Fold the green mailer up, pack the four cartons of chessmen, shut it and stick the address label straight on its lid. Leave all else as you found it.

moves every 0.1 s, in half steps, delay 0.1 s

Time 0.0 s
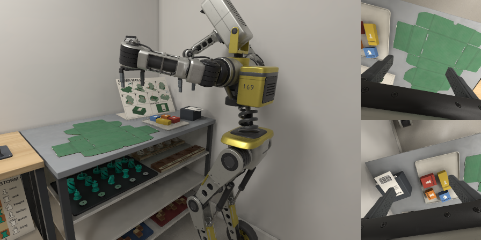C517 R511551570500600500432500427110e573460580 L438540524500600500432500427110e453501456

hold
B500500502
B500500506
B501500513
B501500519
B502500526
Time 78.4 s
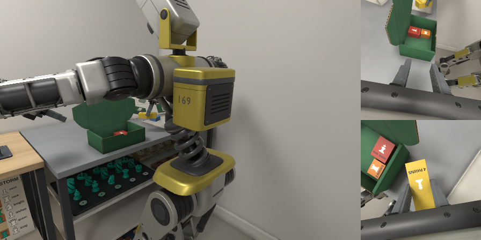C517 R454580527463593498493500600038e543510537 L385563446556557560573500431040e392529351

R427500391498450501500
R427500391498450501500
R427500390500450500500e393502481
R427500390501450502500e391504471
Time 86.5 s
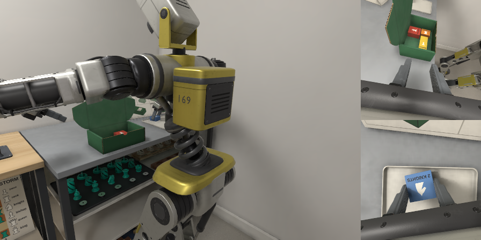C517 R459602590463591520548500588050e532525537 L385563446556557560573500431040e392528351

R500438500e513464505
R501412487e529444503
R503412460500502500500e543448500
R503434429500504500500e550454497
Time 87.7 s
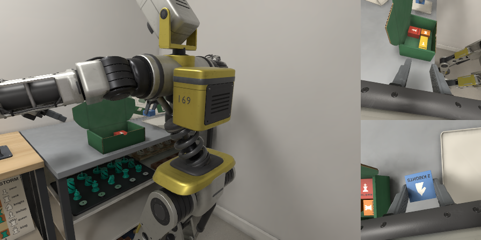C517 R456580541465590524556500583049e544509537 L385563446556557560573500431040e392529351

R420500394500510500500e377490494
R412500402498510501500e369494480
R407500406498508501500e368502468
R406498407500508500500e372504457
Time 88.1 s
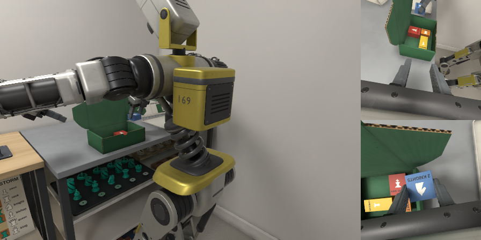C517 R437580516468591526562500578049e519507535 L385563446556557560573500431040e392529351

R406500409501508502500e378508446
R406500409501508502500e387510436
R406500409500508500500e394514425
R427500428500506500500e422514437
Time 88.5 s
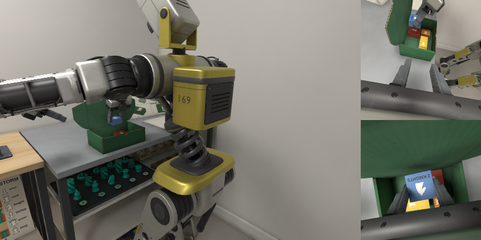C517 R417580496469591528567499574049e492509524 L385563446556557560573500431040e392528351

R465498462499504503500e466504469
hold
hold
hold
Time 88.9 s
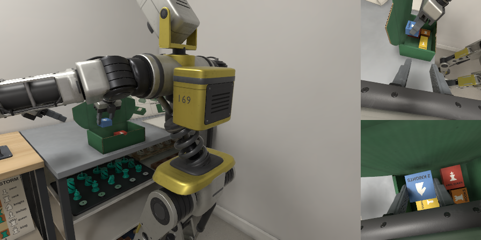C517 R410580489469591529569500572049e481510515 L385563446556557560573500431040e392528351

hold
R501538502
R501574502
R500590500
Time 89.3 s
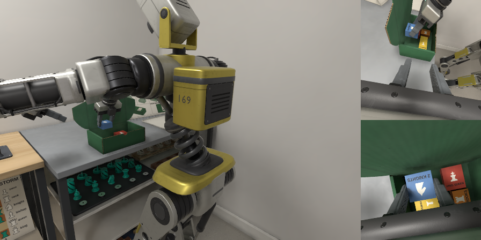C517 R410585489470591529569500572049e481512515 L385563446556557560573500431040e392528351

R500584500
R500566500500500500500
R500542500
R500520500
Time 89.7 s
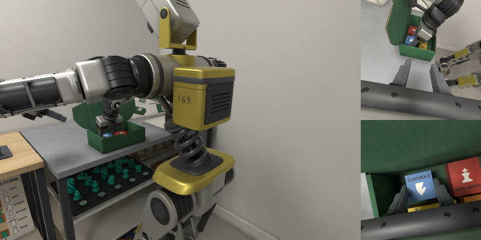C517 R410601489470591529569500572049e480522513 L385563446556557560573500431040e392528351

R500506500
hold
hold
R500500500500500500514 L500500500500500500460
R500500500500500500512
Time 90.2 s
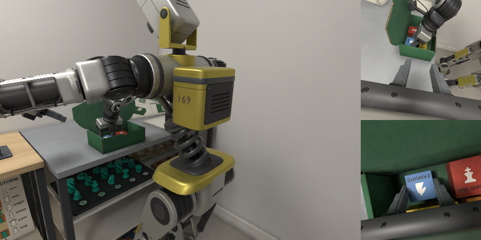C517 R410602489469591529569500573049e480524513 L385563446556557560573500431037e392528351

hold
hold
R500474500
R500428500
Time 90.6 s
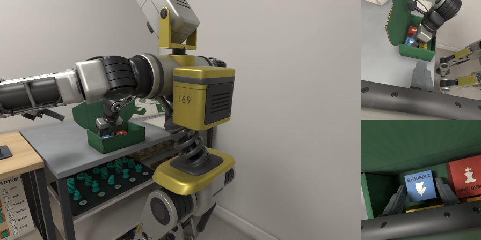C517 R410602489469591529569500573061e480524513 L385563446556557560573500431000e392528351

R504396505500496500500e514432518 Le500500500
R510390509501486502500
R525406524498466505500
R546432544497440510500
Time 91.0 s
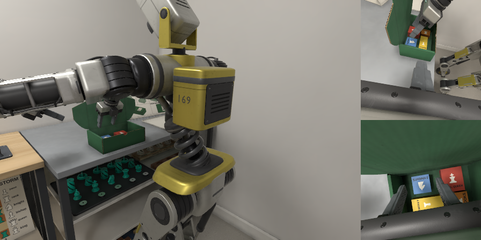C517 R411583490467590528565500576061e483512517 L385563446556557560573500431000e392528351

R561452555497426514500
R565460553497422514500
R561462549496426512500e637484545 L497492508496500502500
R556464542496432512500e619488527 L488470529493500503500
